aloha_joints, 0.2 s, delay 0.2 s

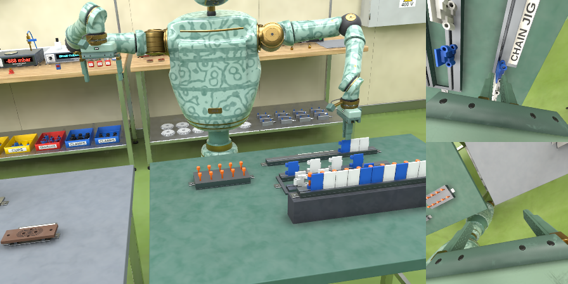R joints 108 71 -77 110 -136 148 163, 382 -370 1240, 0 0 -100, 0 -100 0, 110. L joints 27 100 -60 112 101 -62 -46, 270 520 941, -1 1 -100, -98 -19 1, 16. Torso joints 413. Camera 1748 113 1590, -91 -7 -41, -6 100 -6
[0.466, 1.750, -1.049, 1.950, 1.769, -1.079, -0.805, 0.14, 1.880, 1.233, -1.345, 1.917, -2.374, 2.581, 2.836, 1.00, 0.413]

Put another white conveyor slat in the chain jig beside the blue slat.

[0.525, 1.542, -0.874, 1.874, 1.811, -1.411, -0.627, 0.14, 1.880, 1.233, -1.345, 1.916, -2.374, 2.581, 2.836, 1.00, 0.413]
